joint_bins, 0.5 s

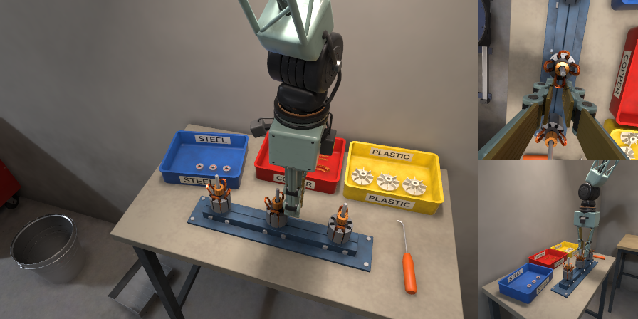R joints 33 43 105 0 32 -105, 671 -412 122, 0 0 -100, 95 -30 0, 17. Torso joints 209. Base. Camera 212 -343 701, 72 6 -69, 3 -100 -6

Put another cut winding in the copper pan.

128 117 112 131 156 126 0 128 128 128 128
